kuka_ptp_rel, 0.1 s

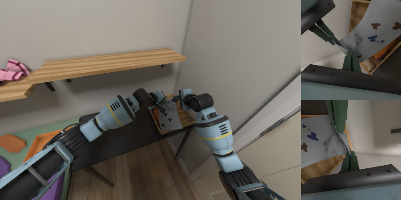R joints 53 12 -17 100 18 -69 -85, 660 -166 185, 80 25 -55, 53 15 84, 3. L joints 80 9 -61 79 42 -51 -97, 640 -84 170, 55 -58 -61, -14 65 -75, 3. Torso joints 439. Base. Head 0 42. Camera 179 0 598, 74 0 -67, 0 -100 0

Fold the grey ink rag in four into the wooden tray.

R: PTP_REL {A1 0.71, A2 -0.87, A3 0.12, A4 -1.85, A5 -0.35, A6 0.80, A7 -0.64}
R: GRIP(3.7)
L: PTP_REL {A1 0.40, A2 -0.14, A3 0.08, A4 -1.63, A5 1.15, A6 0.81, A7 -1.41}
L: GRIP(3.9)
